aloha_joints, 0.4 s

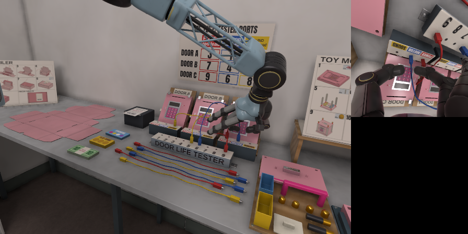R joints -54 77 -58 82 -76 -66 -14, 823 410 109, 16 48 -87, -94 34 2, 20, tips 0 -23 158, 30 124 157, 0 21 160, -30 124 157. Torso joints 590. Base. Camera 375 -188 402, 27 90 -34, 96 -27 5
[-0.944, 1.350, -1.016, 1.434, -1.323, -1.153, -0.249, 0.13, 0.000, -0.023, 0.158, 0.030, 0.124, 0.157, 0.000, 0.021, 0.160, -0.030, 0.124, 0.157, 0.590, 0.000, 0.000, 0.000]

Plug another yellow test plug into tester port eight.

[-0.954, 1.421, -1.158, 1.224, -1.633, -1.242, 0.094, 0.13, 0.000, -0.023, 0.158, 0.030, 0.124, 0.156, 0.000, 0.021, 0.160, -0.030, 0.124, 0.156, 0.590, 0.000, 0.000, 0.000]
